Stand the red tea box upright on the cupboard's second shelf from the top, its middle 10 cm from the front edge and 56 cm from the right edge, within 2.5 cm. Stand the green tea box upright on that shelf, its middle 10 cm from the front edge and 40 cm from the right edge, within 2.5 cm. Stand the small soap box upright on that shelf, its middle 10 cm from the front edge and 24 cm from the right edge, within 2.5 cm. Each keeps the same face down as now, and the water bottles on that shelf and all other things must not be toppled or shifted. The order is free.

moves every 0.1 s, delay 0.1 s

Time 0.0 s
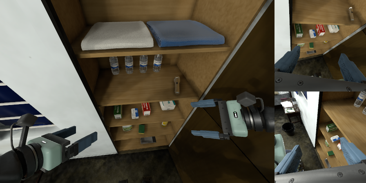C546 R550582296426558533522475594094e580568206 L454588285540563567592476468094e477565189

hold
R492507505501503501500
R480519512502507501500
R467532521503513502500
R457541527504518503500
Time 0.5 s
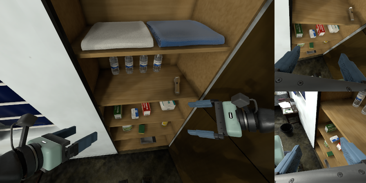C546 R546586299427557538527473592094e579569204 L454588285540563567592476468094e477565189

R452545531504522504500
R451545533504524505500
R452544533504526505500
R454542533503526506500
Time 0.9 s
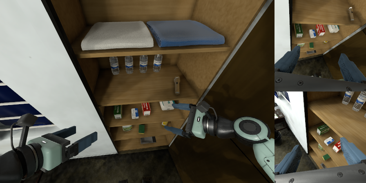C546 R533597307434552554546472584094e576568201 L454588285540563567592476469094e477565189

R455541533502527506500
R456541532502527506500
R456542532501527506500
R455543531501527507500
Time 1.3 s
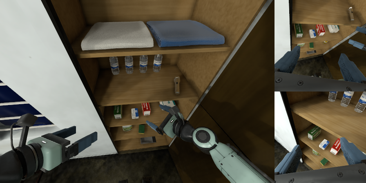C546 R519609317448547571569473568094e573565205 L454588285540563567592476469094e477565189

R454546531500526508500
R453549530499525508500
R453552528499524509500
R452555525498522509500
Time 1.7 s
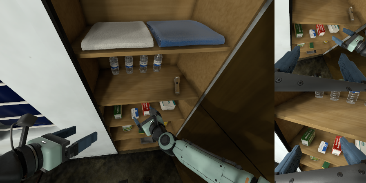C546 R506623327465544583586480547094e570561225 L454588285540562567592476469094e477565189

R452557523498520509500
R453559521497518508500e457535611
R454560522496516507500
R455561522495514507500
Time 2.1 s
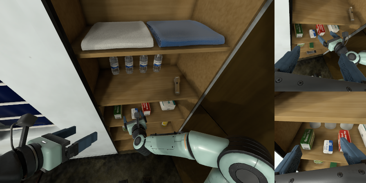C546 R490642335481544588596490526094e556569267 L454588285540563567592476469094e477565189

R455561524494512506500
R454561525493510505500
R454560528492508504500
R454559530492507503500
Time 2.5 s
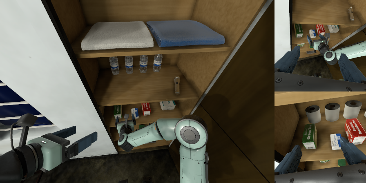C546 R478658342488549587599496516094e545581284 L454588285540563567592476469094e477565189

R455557534493505503500
R456554537
R463545546
R472531557499500500500
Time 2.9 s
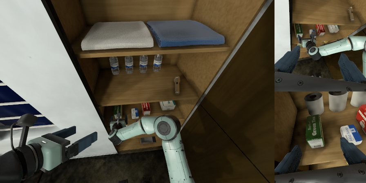C546 R463677354491554583599500510094e528601297 L454588285540563567592476469094e477565189

R482517561
R489507558
R494502543
R498499527
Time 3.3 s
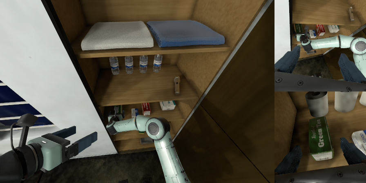C546 R458682369492555583600500510094e523609299 L454588285540563567592476469094e477565189

hold
hold
hold
R500500501
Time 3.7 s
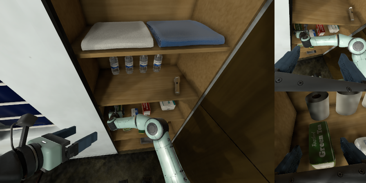C546 R458681374491555583599500510094e523612300 L454588285540562567592476468094e477565189

hold
R499507505
R497518512
R497527518
R497531522500500500488
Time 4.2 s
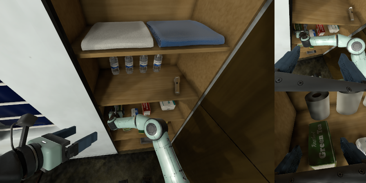C545 R456688380492555583600500510094e521618305 L452592290540562567591476468094e475569193

R497528519
R498523516
R499516511
hold
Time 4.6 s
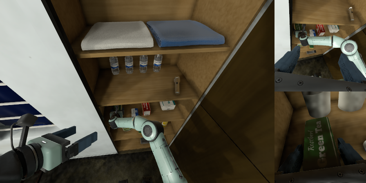C546 R456693382491555583599500510082e518623302 L454588285540563567592476469094e477565189

R500504503
R500502500500500500485
hold
hold
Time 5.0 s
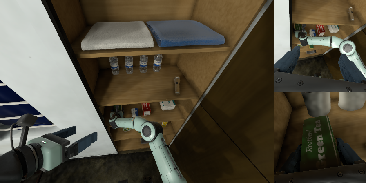C546 R456694382491555583599500510070e518624302 L454588285540562567592476468094e477565189

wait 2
R499497500500500500496
R499493500
R500485498
R500477496
R501478495
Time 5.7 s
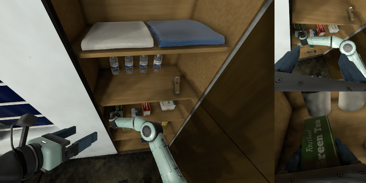C546 R456693382491555583599500510070e518623302 L454588285540563567592476468094e477565189

R500484496
hold
hold
hold
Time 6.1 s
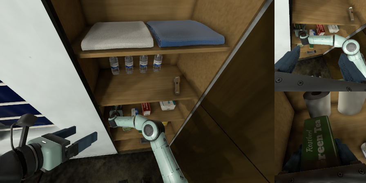C546 R456687381491555583599500510070e520619301 L454588285540563567592476468094e477565189

hold
R503494483
R505489465
R507484446499500500500
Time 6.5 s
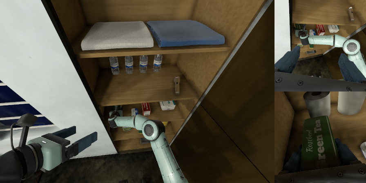C546 R457687379491555583599500510070e520619301 L454588285540563567592476468094e477565189

R508481435498500500500
R509480429496500500500
R510479427496500499500
R511477427496500499500
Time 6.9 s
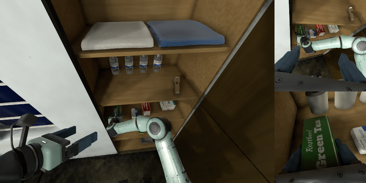C546 R459681360491557582599500511070e524608299 L454588285540563567592475468094e477565189

R513474428496501499500
R517468432
R521461438497501499500
R527453448
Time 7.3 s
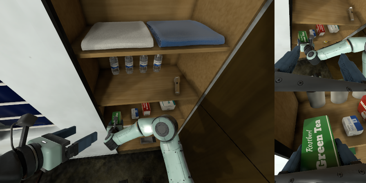C546 R463672337492560580599500510070e529593292 L454588285540562567592475468094e477565189

R531446458498500499500
R535441470
R538437481
R540436491
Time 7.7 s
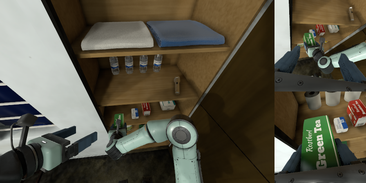C546 R473655326492561579599500510070e541578281 L454588285540562567592475468094e477565189

R541434498
R541434501
R540434503
R540434505
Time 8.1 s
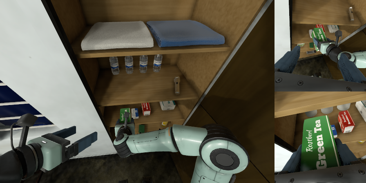C546 R484638326492562578599500510070e552569268 L454588285540562567592475468094e477565189

R540434508501500501500
R539437518
R536443529502500501500
R530456546503500500500
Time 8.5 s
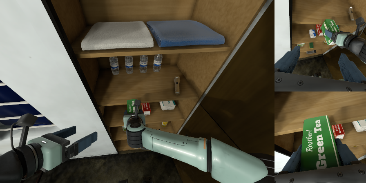C546 R496618329492561578599500510070e562562248 L454588285540562567592476468094e477565189

R523470559504500500500
R517485569504500500500
R511495574504500500500
R507502575504500500500
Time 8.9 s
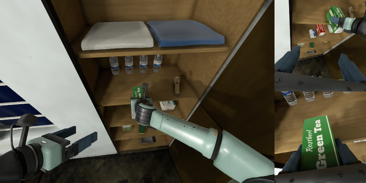C546 R503609346491559580599500510070e564562248 L454588285540562567592476468094e477565189

R505505573505500500500
R503508566
R503512558504500500500
R502516546
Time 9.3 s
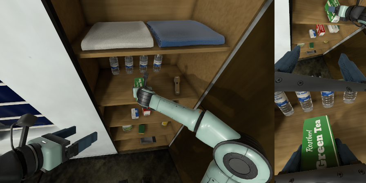C546 R505611367491556582599500510070e561568263 L454588285540562567592476469094e477565188

R501521535
R500521523
R499519513500500500525
R499514506
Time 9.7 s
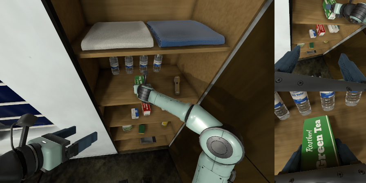C546 R505616378491555583599500510072e559573273 L454588285540563567592476469094e477565188

hold
hold
hold
R500501500
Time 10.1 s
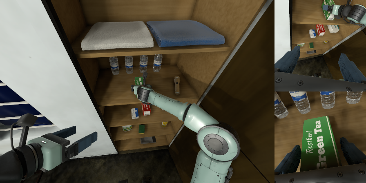C546 R505619379491555583599500510094e558574275 L454588285540563567592476468094e477565189

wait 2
R502498483
R503496464499500500500
R505493445498500500500
R506492433497500500500
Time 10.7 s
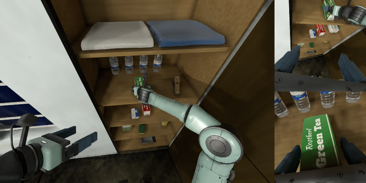C546 R505619374491555583599500511094e560571268 L454588285540563567592475468094e477565188

R507493428496500500500
R507498427495500500500
R504513432
R501530441496501499500
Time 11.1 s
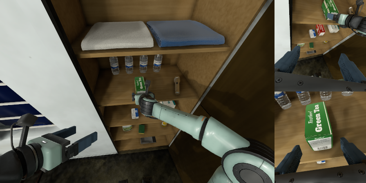C546 R507617353491558581599500511094e564563252 L454588285540563567592475468094e477565189

R497550458
R494562476
R491571490499500500500
R490574497500499501497
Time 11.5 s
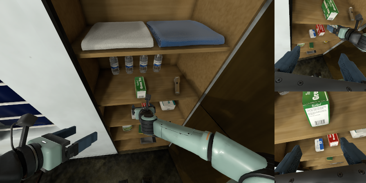C546 R507628341492560580600500510094e564563250 L454588285540562567592476468094e477565189

R489575501500499501500e491526560
R489574504
R489574508
R489573511
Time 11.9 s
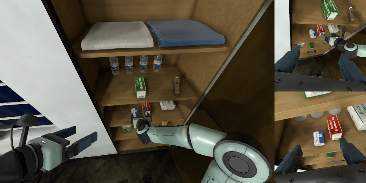C545 R503657345492560580600500510091e559577275 L452592290540562567591476468094e475569193

R489572515501500500500
R489571520
R488567528502500500500
R488562536502500501500
